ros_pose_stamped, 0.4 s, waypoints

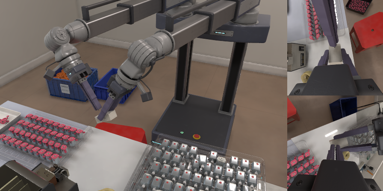R 896 -170 899, 13 59 -80, 34 73 60, 4. L 901 -136 882, 18 -46 -87, -97 6 -23, 35. Camera 1411 232 1359, -76 -35 -55, -41 91 -1
right_pose: {position: {x: 0.8955, y: -0.1703, z: 0.8992}, orientation: {x: 0.186, y: 0.929, z: 0.320, w: 0.008}}
right_gripper: {position: 0.0036}
left_pose: {position: {x: 0.9010, y: -0.1365, z: 0.8818}, orientation: {x: 0.644, y: -0.721, z: 0.239, w: 0.091}}
left_gripper: {position: 0.0350}

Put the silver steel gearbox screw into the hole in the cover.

right_pose: {position: {x: 0.8978, y: -0.1626, z: 0.8897}, orientation: {x: 0.188, y: 0.939, z: 0.289, w: 0.008}}
right_gripper: {position: 0.0000}
left_pose: {position: {x: 0.9011, y: -0.1363, z: 0.8816}, orientation: {x: 0.644, y: -0.721, z: 0.240, w: 0.091}}
left_gripper: {position: 0.0000}
